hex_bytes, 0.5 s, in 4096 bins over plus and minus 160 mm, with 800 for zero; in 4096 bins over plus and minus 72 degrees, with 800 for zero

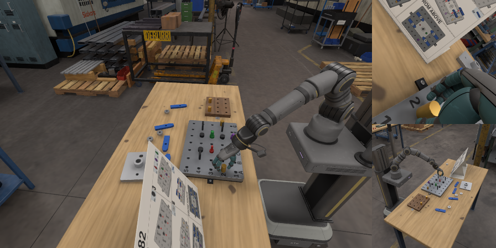R 146 587 470, 0 100 0, -98 0 -22, 29, tips 13 18 104, 18 59 105, 3 60 105. Base. Camera 633, -1 61 79, 100 1 0

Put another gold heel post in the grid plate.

7CE7F16B08017FF80E9D07FF80D800800800800800800800800800800
